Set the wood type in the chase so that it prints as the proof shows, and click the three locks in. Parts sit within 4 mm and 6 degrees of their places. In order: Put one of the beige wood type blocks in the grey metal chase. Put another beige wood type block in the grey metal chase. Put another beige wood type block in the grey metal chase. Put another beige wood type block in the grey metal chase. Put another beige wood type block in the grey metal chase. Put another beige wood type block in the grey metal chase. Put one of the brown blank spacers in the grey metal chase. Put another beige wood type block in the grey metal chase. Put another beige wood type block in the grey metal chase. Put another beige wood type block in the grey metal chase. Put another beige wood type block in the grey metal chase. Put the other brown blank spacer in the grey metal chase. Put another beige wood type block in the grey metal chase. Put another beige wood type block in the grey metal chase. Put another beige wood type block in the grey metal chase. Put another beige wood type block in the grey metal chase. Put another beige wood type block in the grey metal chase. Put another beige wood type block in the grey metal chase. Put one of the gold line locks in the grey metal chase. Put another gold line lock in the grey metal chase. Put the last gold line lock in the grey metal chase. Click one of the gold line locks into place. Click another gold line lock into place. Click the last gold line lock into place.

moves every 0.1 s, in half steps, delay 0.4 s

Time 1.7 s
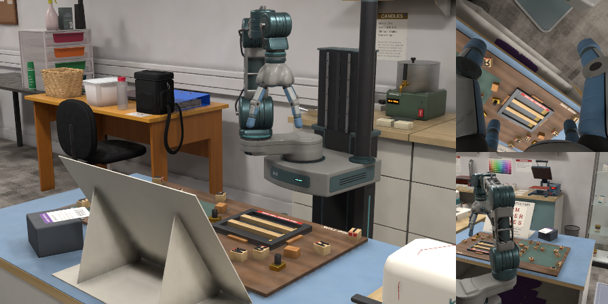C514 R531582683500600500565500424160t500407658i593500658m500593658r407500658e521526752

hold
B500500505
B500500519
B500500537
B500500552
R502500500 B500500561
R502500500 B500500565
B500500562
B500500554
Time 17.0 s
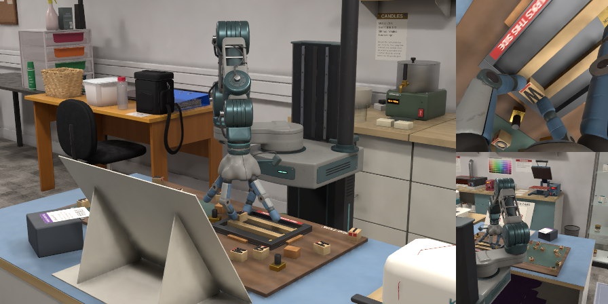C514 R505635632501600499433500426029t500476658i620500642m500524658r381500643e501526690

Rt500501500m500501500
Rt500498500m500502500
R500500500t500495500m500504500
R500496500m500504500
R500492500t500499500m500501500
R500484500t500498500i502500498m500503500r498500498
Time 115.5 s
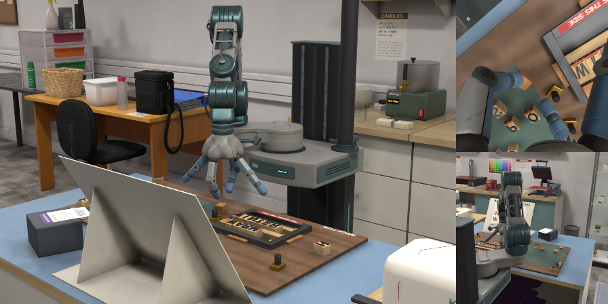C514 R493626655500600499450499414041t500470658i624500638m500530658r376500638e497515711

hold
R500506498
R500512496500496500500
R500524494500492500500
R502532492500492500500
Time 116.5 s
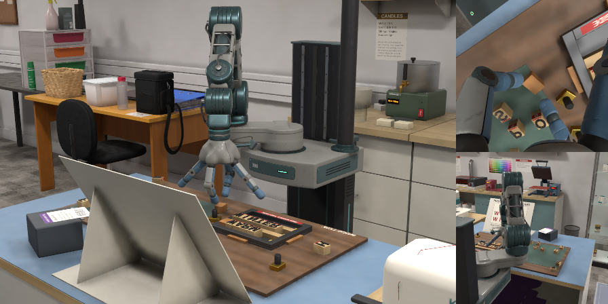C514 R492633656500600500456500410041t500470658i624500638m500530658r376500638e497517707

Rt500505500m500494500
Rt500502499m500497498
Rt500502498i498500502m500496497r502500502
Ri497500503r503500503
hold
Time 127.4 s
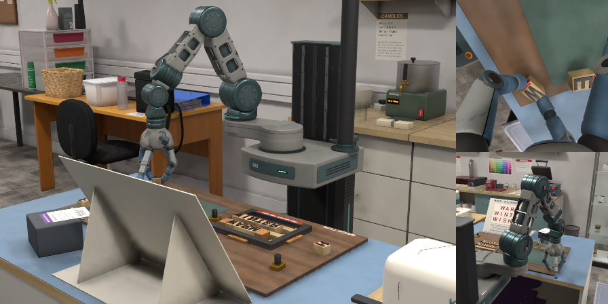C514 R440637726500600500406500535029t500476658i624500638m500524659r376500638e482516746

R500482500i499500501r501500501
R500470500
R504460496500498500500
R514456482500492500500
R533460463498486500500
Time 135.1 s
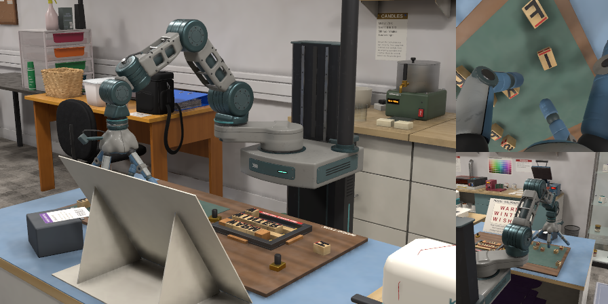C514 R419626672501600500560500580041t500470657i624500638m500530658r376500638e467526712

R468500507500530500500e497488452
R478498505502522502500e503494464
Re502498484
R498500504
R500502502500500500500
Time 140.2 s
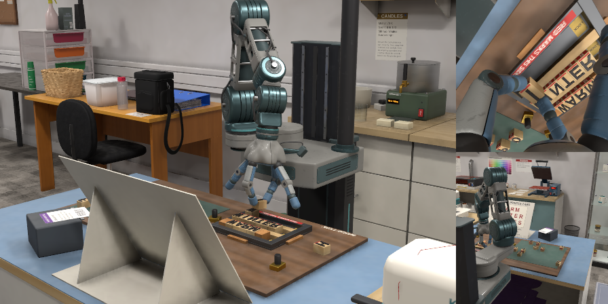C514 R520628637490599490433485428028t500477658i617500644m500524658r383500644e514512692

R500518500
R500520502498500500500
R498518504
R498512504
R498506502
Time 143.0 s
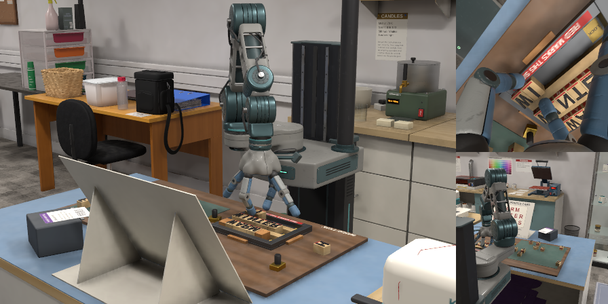C514 R518632638499600498432498427035t500473658i620500642m500528658r381500642e511514688

R408494554502584498500
R404498557502588498500e465498549
R404500557502590498500e461500549
R404500557500588500500e465500543
R408500554500584500500e473500537
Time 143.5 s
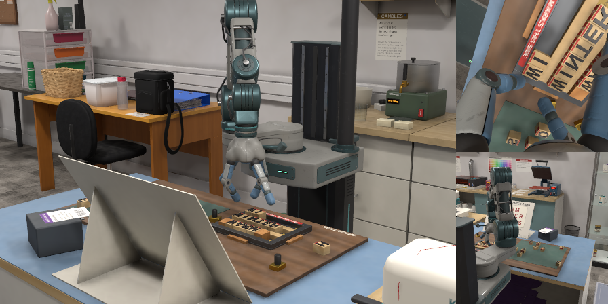C514 R505626646499600498407499464034t500474658i623500639m500526658r376500638e505511701

R417500550502578500500
R437500536502558500500
R461498523500536500500
R482500512500516500500
hold
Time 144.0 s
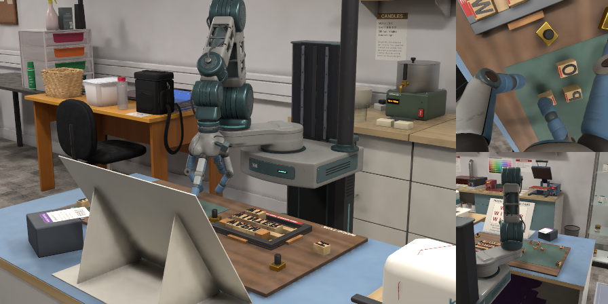C514 R480626661500600499409500542034t500474658i624500638m500526658r376500638e496511711

hold
hold
hold
hold
R500504500
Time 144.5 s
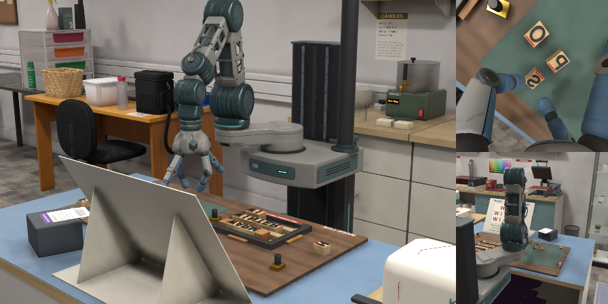C514 R472626666501600500422501562034t500474658i624500638m500526658r376500638e495511713

R498512500
R496522500
R494530500
R494534502
R498534502t500506500m500494500
R500526500
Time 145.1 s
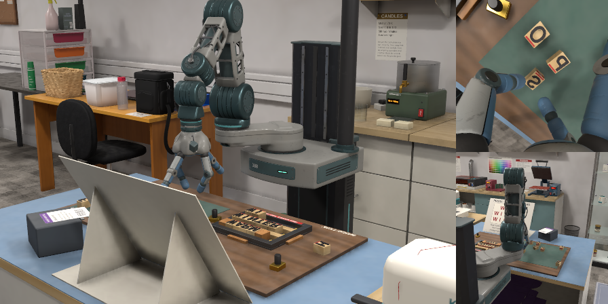C514 R472628666500600500421500562034t500474658i624500638m500526658r376500638e494512711

R500516500t500506500m500494500
Rt500506500m500494500
R500502502t500501500m500494500
Rt500503498m500496498
Ri498500502m500496497r502500502
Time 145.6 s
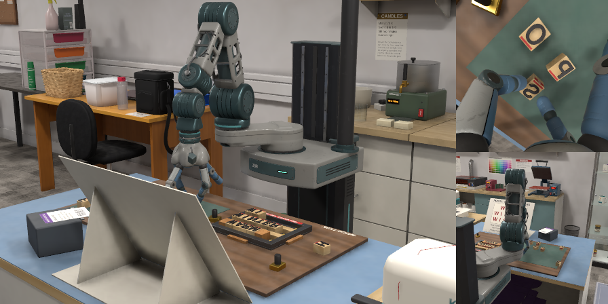C514 R471636666500600500421500562024t500479658i624500638m500522658r376500638e491513705

Ri497500503r503500503
Rr503500503
hold
R500492500i498500502r502500501
R500482500
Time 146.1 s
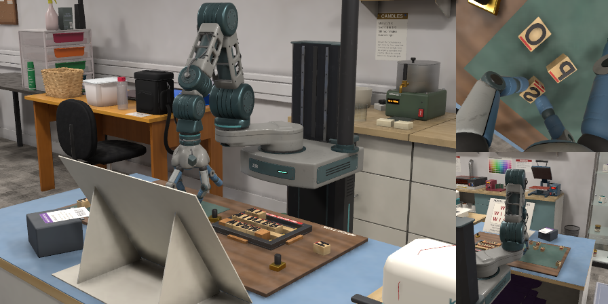C514 R471636666500600500421500562021t500480657i623500639m500520658r377500639e491513705

R500472500r502500501
R500466500500494500500r504500503
R500464500500476502500
R500470502500454502500
R500484502500432502500
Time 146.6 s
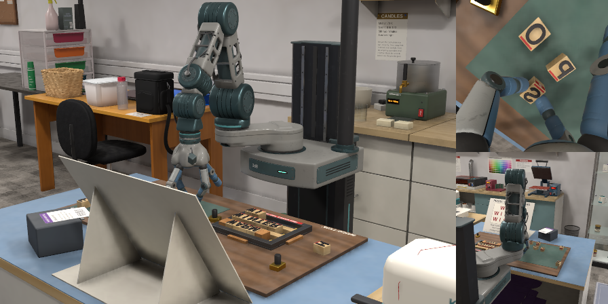C514 R471634666500600500421500562021t500481657i620500642m500520658r381500642e492513708

R500500502498420502500
R500516502498426502500
R500526504500440502500
R500532502500462502500
R500532500500482502500
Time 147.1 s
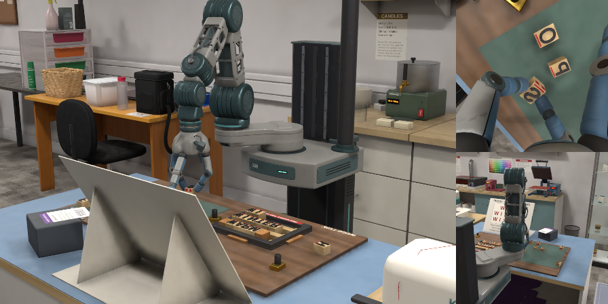C514 R471627666499600499404499527021t500481657i620500642m500520658r384500645e494511714

R500526500
R502518500
hold
R500502500
hold
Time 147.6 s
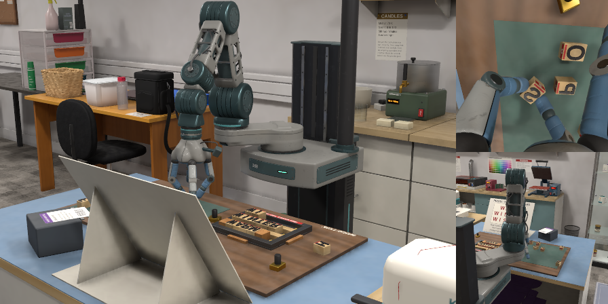C514 R471634667498600498401498488021t500481657i620500642m500520658r384500645e492513709

hold
R500500500t500501500m500497499
R500502500m500499500
Rt500499500m500501500
R500496500t500497500m500503500
R500488500t500495500m500505500
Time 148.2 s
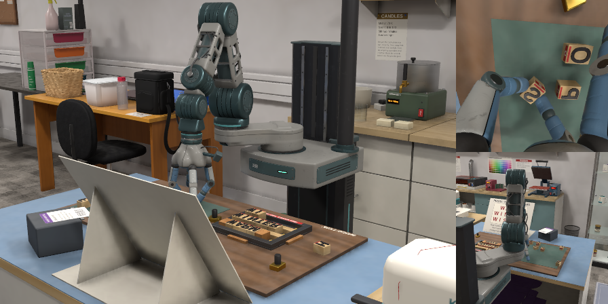C514 R471636667498600498401498489021t500481657i620500642m500520658r384500645e491513708

R500480500t500491500i502500498m500509500r496500497
R500468500500506500500i503500497r494500495
R500462500500518498500i504500497r493500495
R502464500500542498500r495500496
R502472498500566498500i502500498e508496518
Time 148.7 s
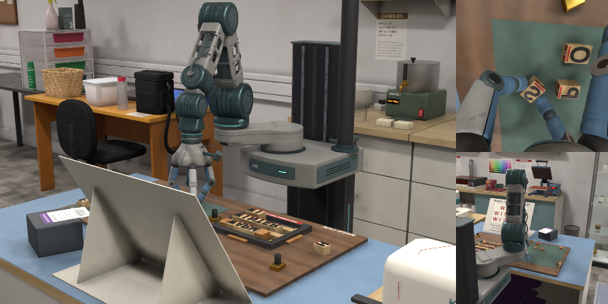C514 R471635667498600498401498489029t500476658i620500642m500524658r384500645e492513709

R502484498500588498500r499500499
R500494498500598496500
R502500496500602496500
R502502496500604498500
R500500498502600498500
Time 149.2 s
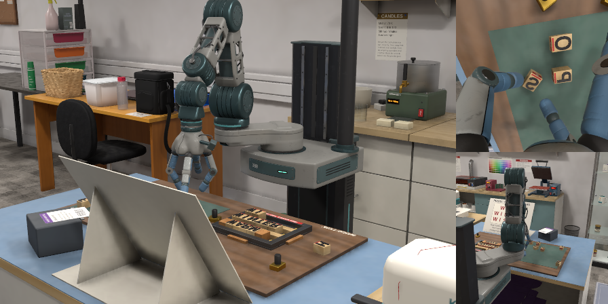C514 R472626666498600498403499526041t500470658i623500639m500531658r377500639e495511715

R500500498502590498500
R500500498500566500500
R502500500500542500500
R502500500500520500500
hold
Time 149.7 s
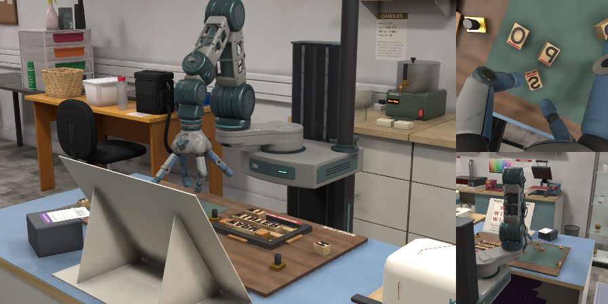C514 R472626666500600500462500593041t500470658i624500638m500531658r376500638e497511712

hold
hold
R498504502
R496512502
R496522506
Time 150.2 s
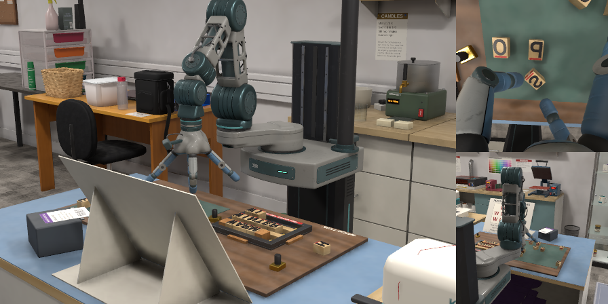C514 R472626666500600500489500599041t500470658i624500638m500531658r376500638e497511711

R496530508
R496534506
R496534502t500506500m500493500
R498526500
R500516500t500506500m500493500
Rt500506499m500493499
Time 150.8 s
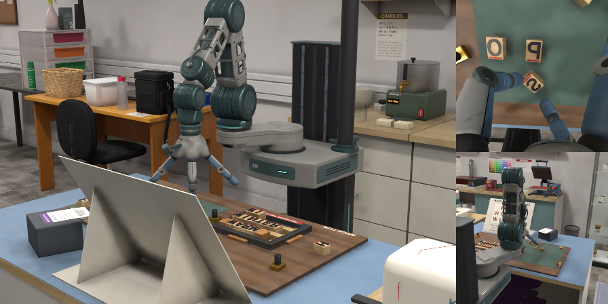C514 R471631667500600500488500599041t500470658i624500638m500531658r376500638e494512707

Rt500502499m500497498
Rt500502499i499500501m500495498r501500501
Ri498500502r503500502
Ri497500503r503500503
Rm500496498r503500503
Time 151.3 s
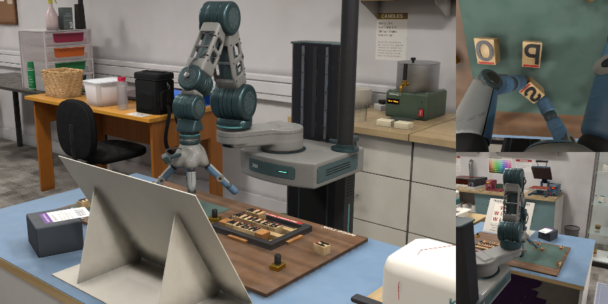C514 R471636667500600500488500599029t500477658i624500638m500524659r376500638e493513704

Ri498500502r505500504
R500492500r502500502
R500482500
R500468500r501500501
R502458500500496500500r500500499e513492536
R512454492500484500500e517494536
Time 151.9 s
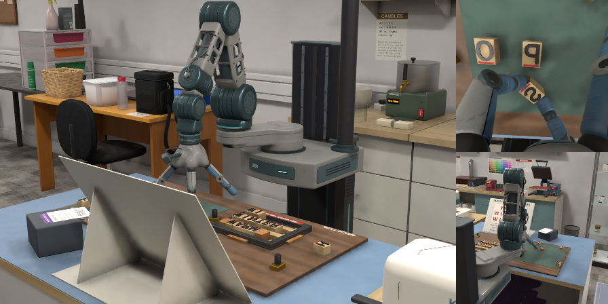C514 R471636667500600500488500599029t500476658i620500641m500524658r382500643e493512704

R526458483500468500500r500500499e521494529
R547468469500444502500r502500502e517498518
R563478460498422504500r501500501e512498508
R573490454498410506500r502500502e508500496
R577498450498406506500
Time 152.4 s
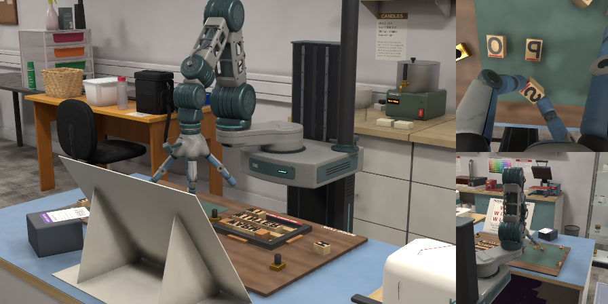C514 R473626666500600499481501598029t500476658i620500642m500524658r382500643e498510712

R579500450498404506500
R579500450498404506500
R577500452500406508500
R577500452502406508500
R577500450502406508500
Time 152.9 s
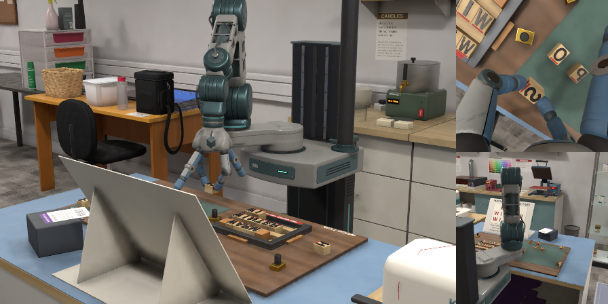C514 R490623654496600496419499558029t500476658i620500642m500524658r384500645e501511710

R577502452500408510500
R573508454500412510500
R567518458502418510500
R549524469502438508500
R531526481500462506500
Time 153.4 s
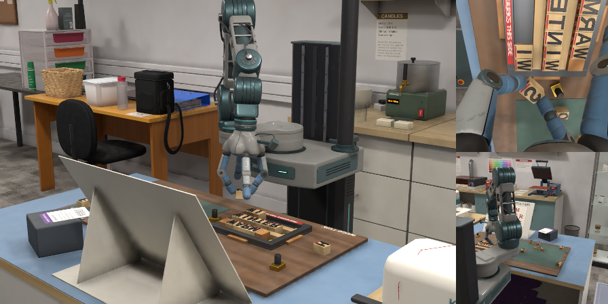C514 R511623641493599492404492475029t500476658i620500642m500524658r384500645e508511700

R514516492500482502500
hold
hold
hold
R500510498500502498500
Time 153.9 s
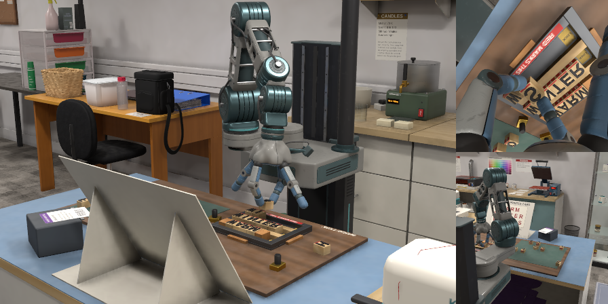C514 R524628633491599489433486427029t500476658i620500642m500524658r384500645e515514689

R500520498502502498500
R498522500
R498516502
R498510502
R498506504
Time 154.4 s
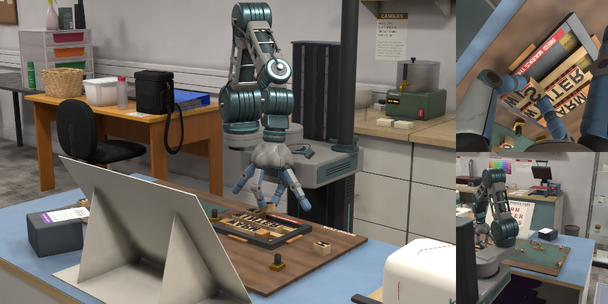C514 R524629633492599490433487427029t500476658i620500642m500524658r384500645e515514688

R500504504500500498500
R500502504502500496500
R498504502506500494500
R494504498512500490500
R492506498514500488500
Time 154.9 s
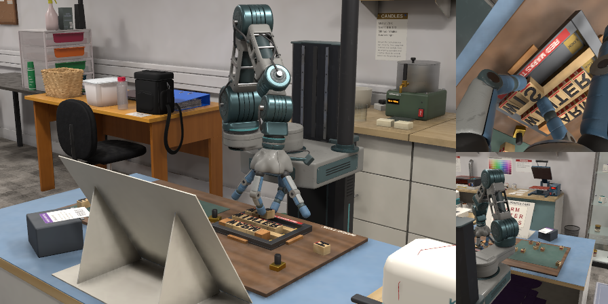C514 R524633633492599490433488427029t500476658i620500642m500524658r384500645e515515686

R492508500512500488500
R494506500506500492500
R496504502
hold
hold
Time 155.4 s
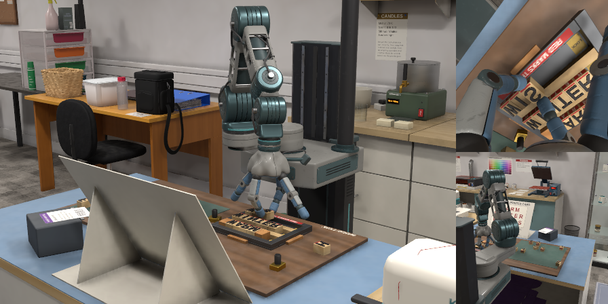C514 R523634633500600499432499426029t500476658i620500642m500524658r384500645e512517682

hold
R500502500t500501499m500498499
Rt500501500m500501500
Rt500498500m500502500
R500498502t500496500m500505500
R500494502t500496500
